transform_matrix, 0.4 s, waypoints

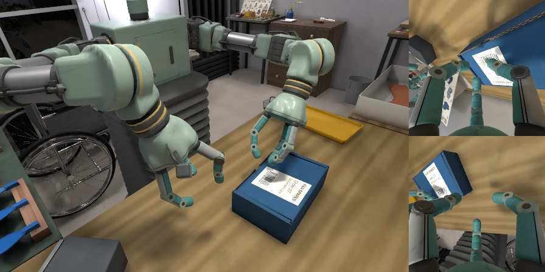R 554 -252 164, 20 35 -91, -73 -57 -38, 60, tips 0 -38 147, 33 19 147, -33 19 147. L 581 -58 123, 0 -56 -83, 1 83 -56, 33, tips 0 29 149, 20 -11 147, -19 -11 147. Base. Camera 806 -463 485, -61 56 -56, 70 71 -5
right matrix: 0.652 -0.731 0.201 0.554 -0.745 -0.566 0.353 -0.252 -0.144 -0.380 -0.914 0.164; gripper: 0.060; thumb: 0.000 -0.038 0.147; index: 0.033 0.019 0.147; middle: -0.033 0.019 0.147
left matrix: -1.000 0.014 -0.001 0.581 0.012 0.831 -0.555 -0.058 -0.007 -0.555 -0.832 0.123; gripper: 0.033; thumb: 0.000 0.029 0.149; index: 0.020 -0.011 0.147; middle: -0.019 -0.011 0.147
base: 0.000 0.000 0.000

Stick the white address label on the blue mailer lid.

right matrix: 0.652 -0.731 0.202 0.554 -0.745 -0.566 0.353 -0.252 -0.144 -0.381 -0.914 0.163; gripper: 0.061; thumb: 0.000 -0.039 0.147; middle: -0.033 0.019 0.146
left matrix: -1.000 -0.020 0.016 0.562 -0.025 0.868 -0.497 0.066 -0.004 -0.497 -0.868 0.151; gripper: 0.029; thumb: 0.000 0.023 0.147; index: 0.019 -0.011 0.147
base: -0.001 0.000 0.000
